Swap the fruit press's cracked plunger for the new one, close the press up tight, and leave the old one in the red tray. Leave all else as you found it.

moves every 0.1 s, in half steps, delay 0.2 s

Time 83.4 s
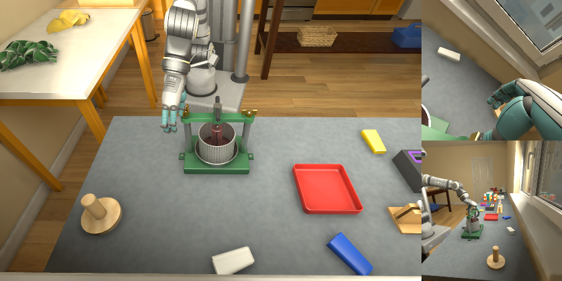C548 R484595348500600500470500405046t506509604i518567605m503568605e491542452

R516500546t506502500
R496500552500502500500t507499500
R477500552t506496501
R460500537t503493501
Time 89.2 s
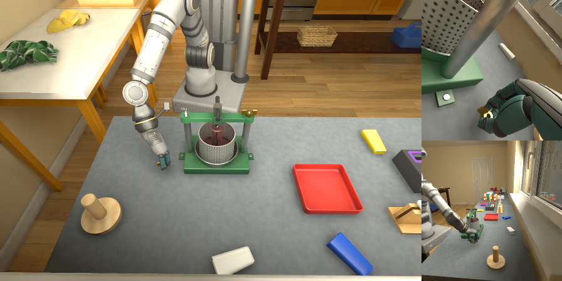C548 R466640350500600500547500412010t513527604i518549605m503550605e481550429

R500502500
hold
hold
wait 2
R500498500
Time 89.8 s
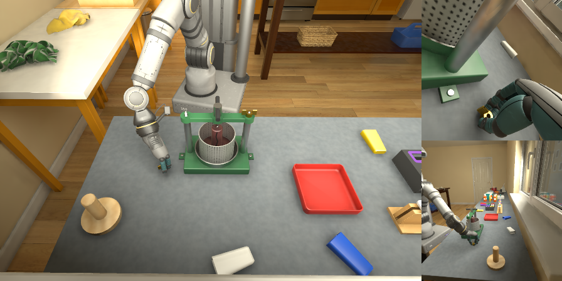C548 R467642350500600500547500412010t513527604i518549605m503550605e481550428

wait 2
R500498500t500507498i500496499m501498499
R500496500t499500500i500499500m500499500
Rt500499500i500501500m500501500
Rt500498500i500502500m500502500
Rt501498500i500502500m500503500
Rt501498500i500503500m500503500
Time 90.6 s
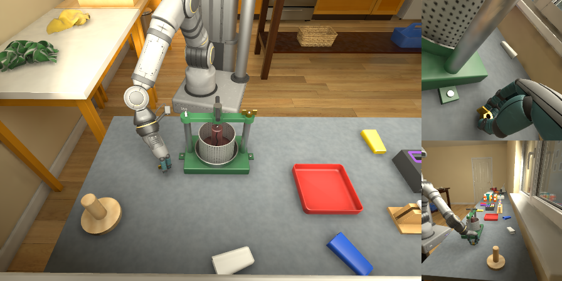C548 R467641350500600500547500412013t512525605i518550606m503551605e481550429

Rt500493500i500509500m500508500
Rt500488500i500514500m500513500
R500476500t500488500i500514500m500513500
R503442500500502500500
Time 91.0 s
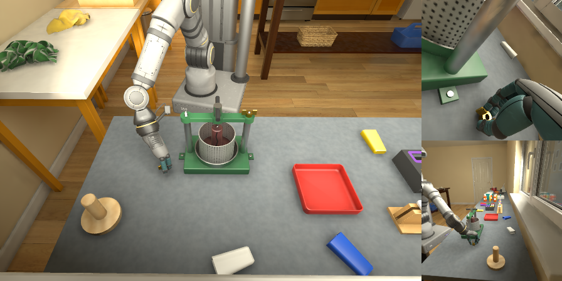C548 R467641350500600500547500412022t513521605i518556606m503557605e481550429

R511404501500504500500
R517382502500506500500
R524372501500506500500
R525370503500508500500
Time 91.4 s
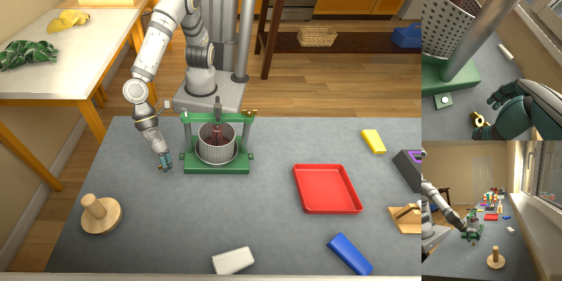C548 R468632350500600500546500411044t513511605i518567606m503568605e484547435

R528370503500508500500
R528368503500508500500
R534372504500508500500
R542376505502508499500
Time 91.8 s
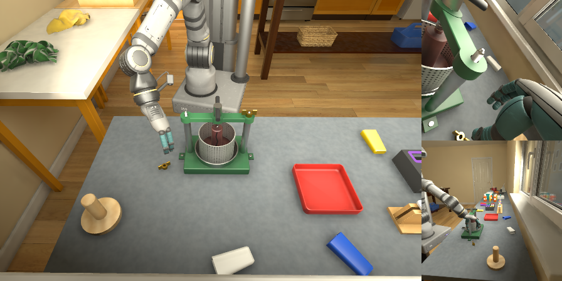C548 R472610351500600500542500409044t513511605i518568606m503568605e487543444

R565394507502508499500
R587414509500508500500
R610436512500506500500
R621450513500506500500
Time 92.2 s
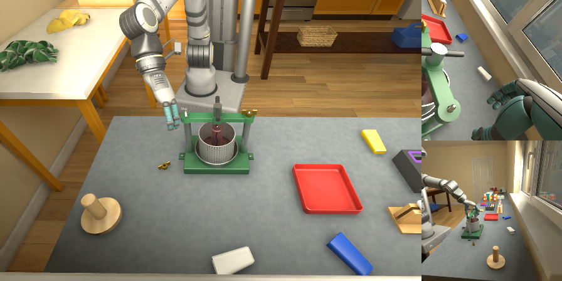C548 R480590352500600501538501407044t513511605i518568606m503568605e489542451

R627464514500508500500
R628476515499508498500
R627496514499508498500
R624520513500508497500
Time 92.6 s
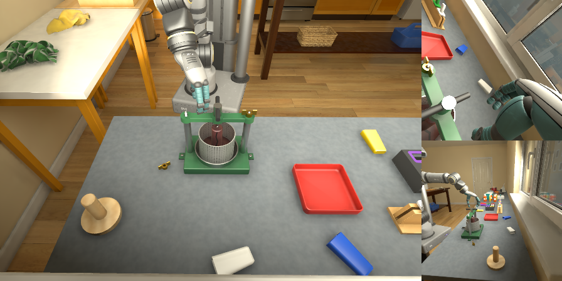C548 R500582354499600500534501406044t513511605i518568606m503568605e491541456

R615538512502508499500
R602544513
R574534509500504500500
hold
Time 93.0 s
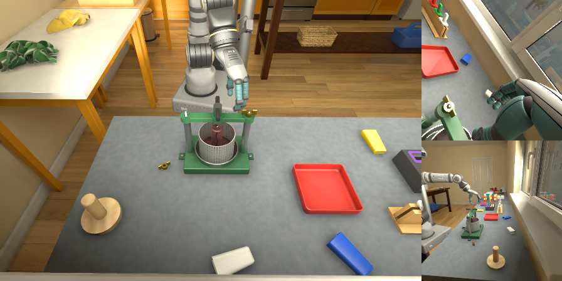C548 R521585356500600501529501404044t513511605i518568606m503568605e493541456

hold
R500500500
hold
R499500498
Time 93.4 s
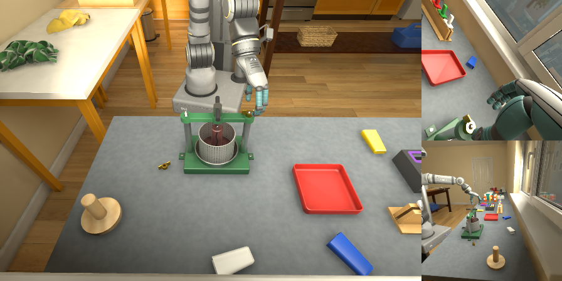C548 R529588357500600500528501404044t513511605i518568606m503568605e493541456

R497510500
R494526499499500498500
R496538501
R496540501
R497534500
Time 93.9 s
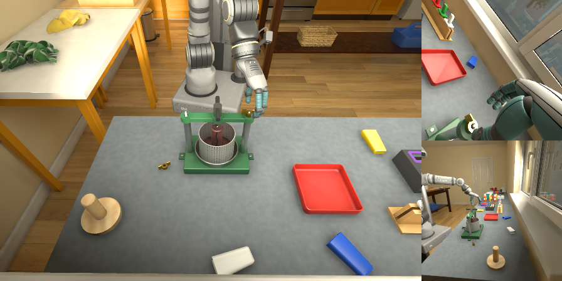C548 R528591357500600500528500404044t513511605i518568606m503568605e493541456

R497526500
R493514498
R486506496
R479500484
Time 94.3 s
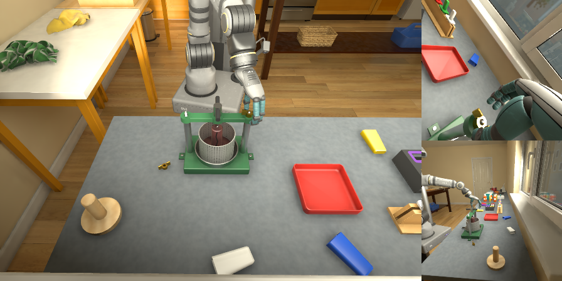C548 R528597357500600500528500404044t513511605i518568606m503568605e493541456

R474498467500502500500
R485498456500506500500
R504498451500508500500
R526498459500508500500
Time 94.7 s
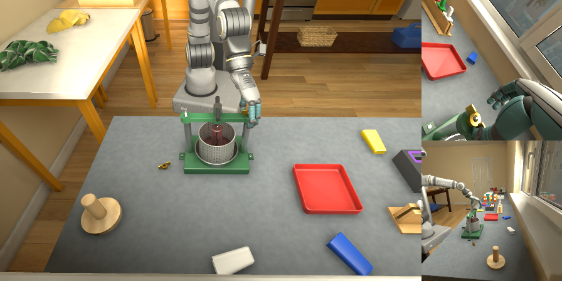C548 R525596354500600500527500404046t514509605i518568606m503568605e493542453

R543498471500506500500t498504500
R551498493499506498500t499506500
R546498512499506498500t501507500
R531500532499508498500t503506500
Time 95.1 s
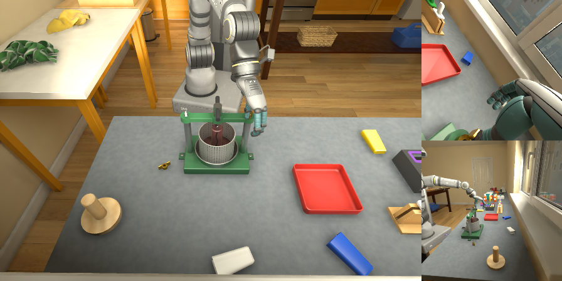C548 R530596348500600500523500403047t510509605i518568606m503568605e495543446

R511500545500508500500t504503500
R488500548500508500500t504500500
R465500543500508500500t504498500
R450500527500508500500t503496500
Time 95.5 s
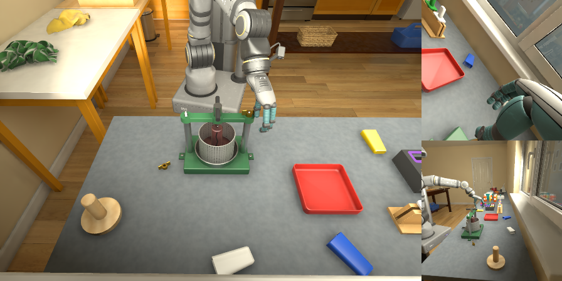C548 R534596354500600500519500402039t512517604i518568606m503568605e495542451

R442500511500508500500t502494500
R447498489500506500500t499494500
R459498469500506500500t496494500
R479498455500506500500
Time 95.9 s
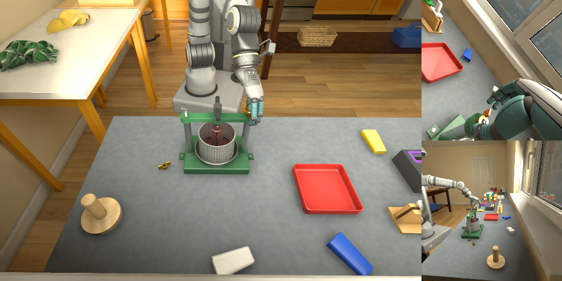C548 R526596357501600500514499401042t518513604i518568606m503568605e493541456

R501498448500508500500t494499500
R525498454500508500500t494502500
R542498466500508500500t495505500
R548500487500506500500t497507500
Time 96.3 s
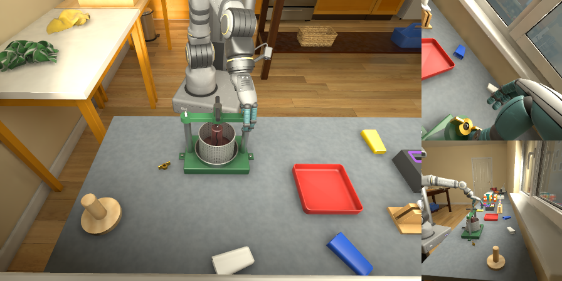C548 R525596350500600500510500401050t513505604i518568606m503568605e494542450

R545500508500506500500t501508500
R533500528500506500500
R514500543500508500500t505504500
R492500550500508500500t506501500
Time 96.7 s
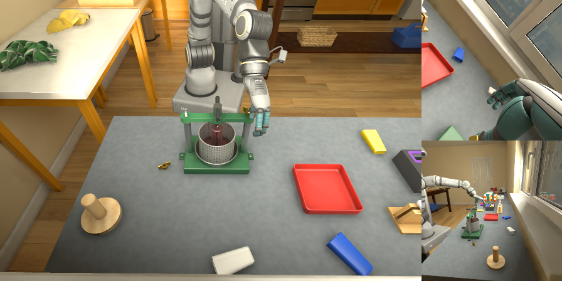C548 R532596349500600500507500400042t507513604i518568606m503568605e496543447

R470500549500508500500t506499500
R455500536500506500500t505496500
R444500517500508500500t502494501
R445500493500508500500t499493501
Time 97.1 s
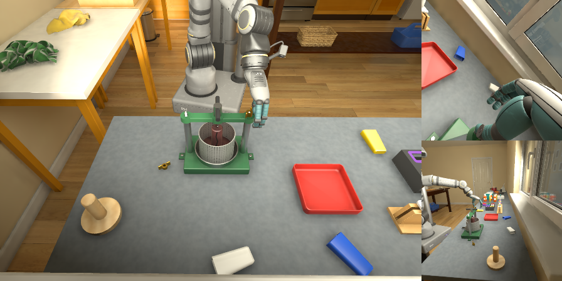C548 R530596357500600500502500400038t516517604i518568606m503568605e494541454

R455500472500508500500t497494501
R476500458500506500500t495496500
R498500450500506500500t494499500
R521498452500506500500t493503500
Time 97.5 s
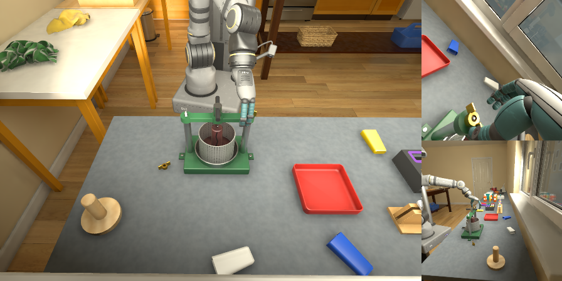C548 R523596354500600500498500400048t517507605i518568606m503568605e494541454

R537498463500508500500t495506500
R545500482500508500500t497508500
R545500502t501509500
R536500525499506498500t504507500
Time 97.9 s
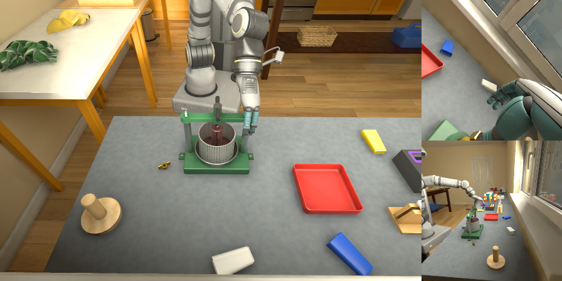C548 R527596348500600500494500400048t508507604i518568606m503568605e496543446

R518498542499506498500t506505500
R496500552500508500500t506501500
R475500551500508500500t506498500
R459500541500508500500t504495500
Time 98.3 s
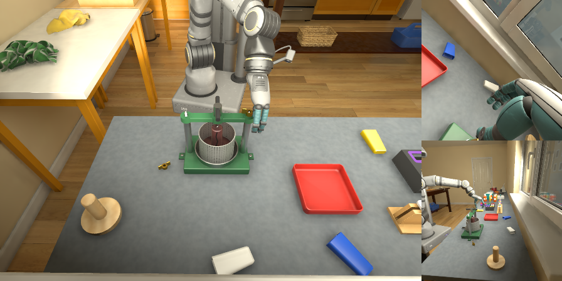C548 R531596353501600499490500400038t511518604i518568606m503568605e496542449

R446500523500508500500t501493501
R446500500502508499500t497492501
R453500476503508500500t495494500
R473500460503506500500t494496500
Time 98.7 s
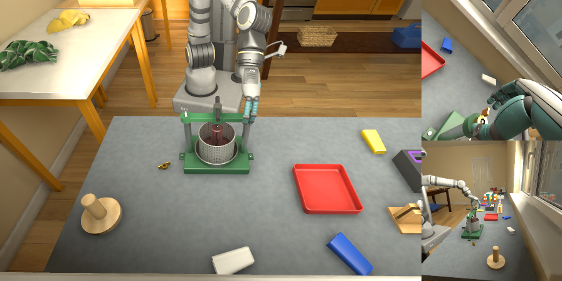C548 R525596357501600499486499401043t518512604i518568606m503568605e494541455

R493500449501506502500t493500500
R515500452500506500500t494503500
R531500459498508501500t495506500
R544498478499508498500t498508500
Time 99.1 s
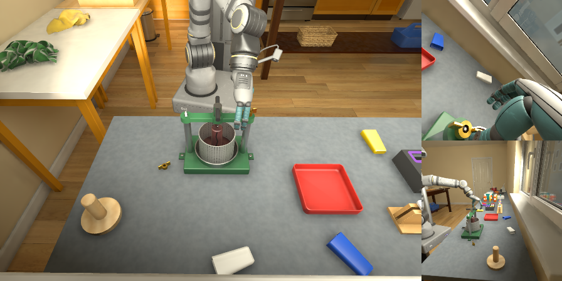C548 R522596351500600501482501402051t511504604i518568606m503568605e495542449

R546500499499508498500t502508500
R537500524499506498500t504507500
R521500542500506500500t506504500
R500498551500506500500t506501500
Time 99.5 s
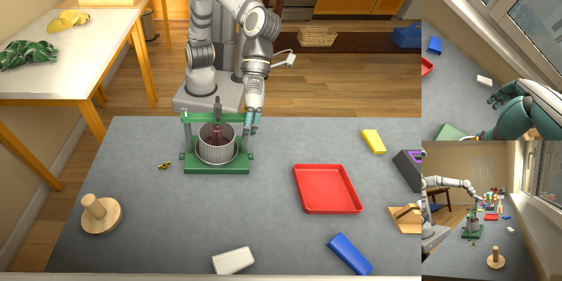C548 R529596349501600500477500403042t507513604i518568606m503568605e497543445

R481500553500508500500t506498501
R464500544500508500500t505495501
R450500530500508500500t501493501
R445500505501508502500t497493500
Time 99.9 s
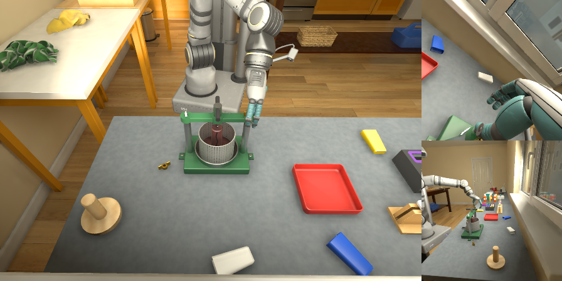C548 R528595356501600500474500404038t517517604i518568606m503568605e495542452

R451500480501506502500t495494500
R473502483501506502500t493496500
R502502506t493499500
R528502526t494503500
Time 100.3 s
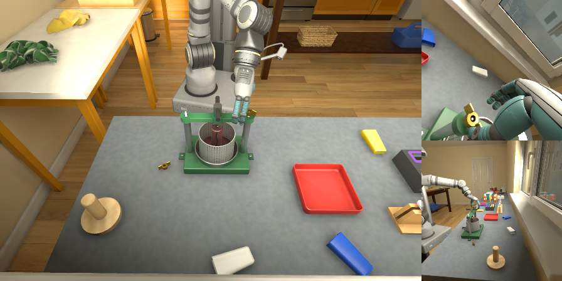C548 R521595356500600500470500405048t516507605i518568606m503568605e494542453

R543502532t497504500
R538502521t500503500
R523502510t502502500
hold
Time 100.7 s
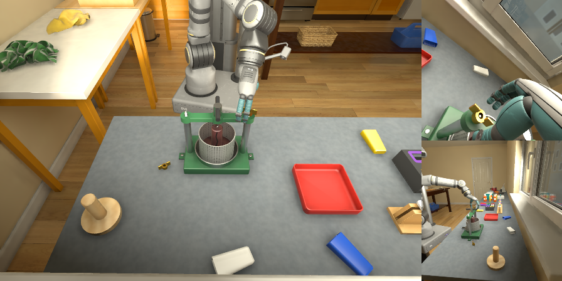C548 R527596360500600500469500405045t511510605i518568606m503568605e495541454

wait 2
Rt500503500i500496500m501496500
R497498500500502497500t500505500i500494500m501495500
Rm500495500
Rt500505500i500493500m500495500
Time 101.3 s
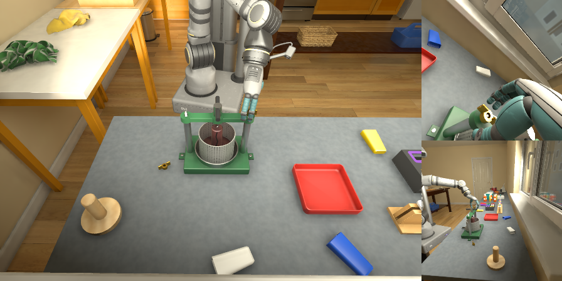C548 R528596360500600500469500405042t513511605i518566606m503566605e495541454

R499500498500500500500t500504500i500493500m500495500
Rt500504500i500493500m500495500
Rt500504500i500493500m500495500
Rt500505500i500493500m500495500
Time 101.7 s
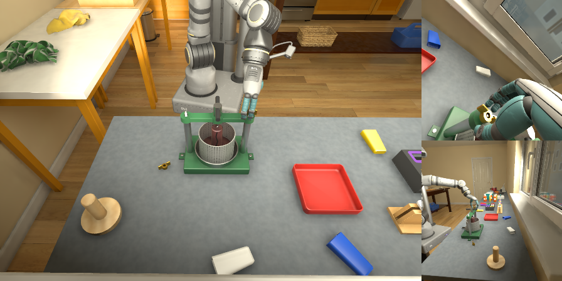C548 R528596360501600500468500405029t513517605i518558606m504560605e495541454

Rt500505500i500493500m500495500
Rt500505500i500493499m500495500
Rt500505500i500497499m500495500
Rt500505500m500495500
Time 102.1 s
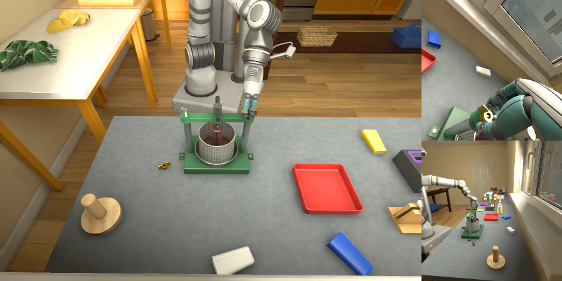C548 R528596360501600500468500405018t513522605i518551606m504554605e495541454

Rt500505500m500494500
Rt500502499i500497499m500499499
Rt500506498i499494498m500498498
Rt500511497i499491497m500497498
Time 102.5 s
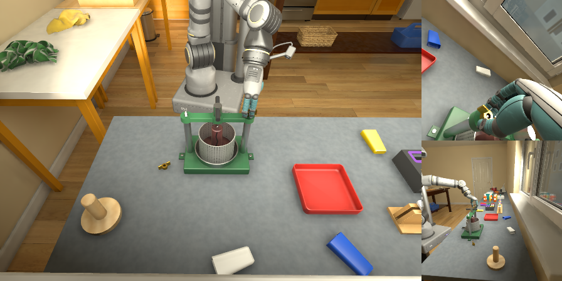C548 R528596360501600500468500405012t513525605i518550606m503550606e495541454

Rt501513496i499489496m500495498
R498498501500494500500
R497498503500464500500
R497498503500430500500
R497498503500402500500t500511496
R496498501499394498500i499489496
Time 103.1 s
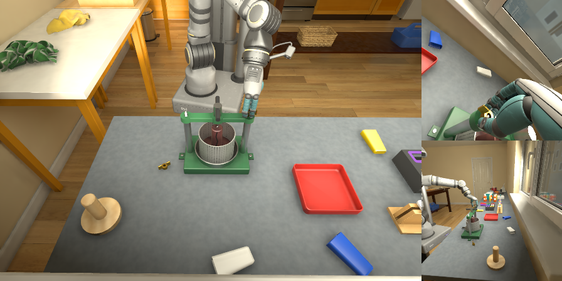C548 R528596360501600500478501403009t514528604i518549606m503550605e494541456

R497496500497408500500
R496494498497428500500t497510497m501495498
R496488498497448500500
R500480497499460498500
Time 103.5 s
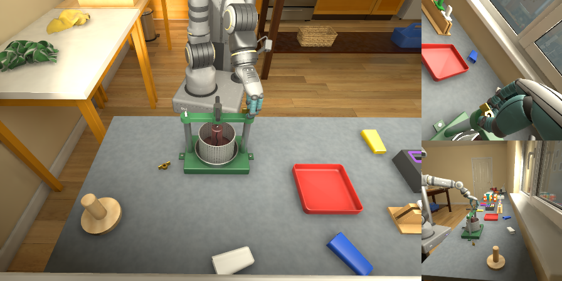C548 R528596361501600501533500405009t515528604i518549605m503550605e492541458

R520464499500472500500
R547456501500482500500t501512496i499492497
R576478505500488500500t502510497i499494498
R593516507500492500500t502508498i500496499m500496498
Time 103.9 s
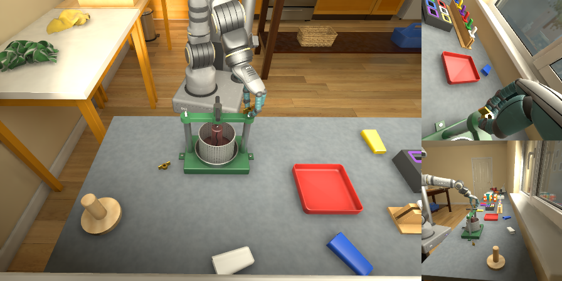C548 R530592360501600500553500415009t511527604i518547605m504550605e492541456

R590562507500492500500
R576594505500492500500
R563612505500492497500
R557618503500490497500t501510497i499494497
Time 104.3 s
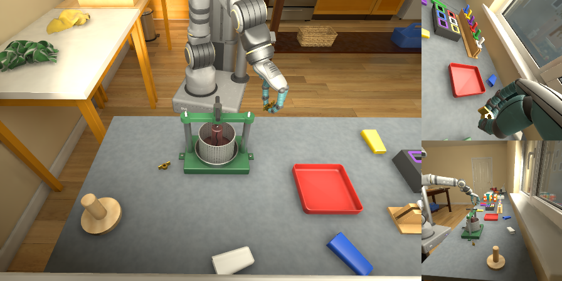C548 R545596361500600500557500418010t512526604i518548605m503550605e495542452

R555618505499490498500t501512496i499493497m500495498
R554620503500492500500t502513496i499492497e539516453
R552620504500492500500i499493498e545520451
R552616504500492500500
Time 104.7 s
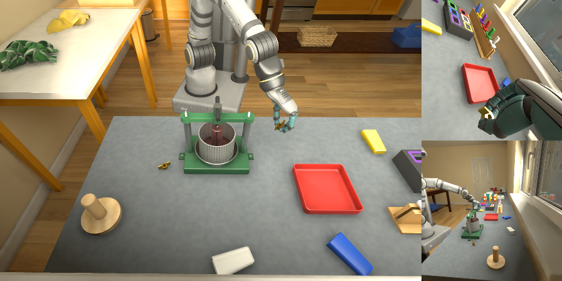C548 R555615362501600500562500421009t512527604i518547605m503550605e500544444

R544602503499492498500
R535584502
R520562502
R508544501t501509498i499494498m501495498
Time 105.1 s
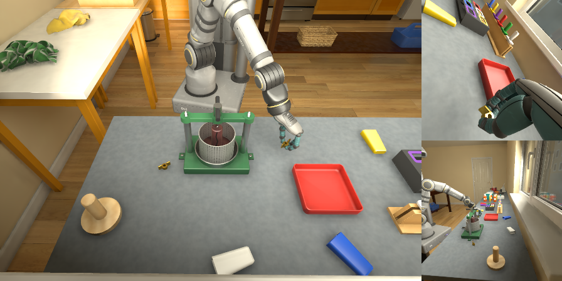C548 R563635363501600500565500424009t513527604i518547605m503550605e507548436

R500526500500500500500t501507498i499495498
hold
R500502500m501496498
Rt501509497
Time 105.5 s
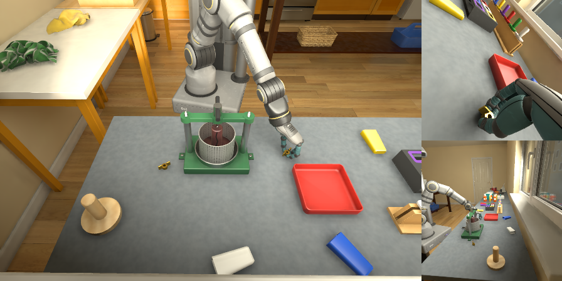C548 R565642363501600500566500425009t513527604i518547605m503550605e509550433

hold
Rt500507498i500496499m500497499
Rt500502500i500499500m500499500
R497496500t500499500i500501500m500501500
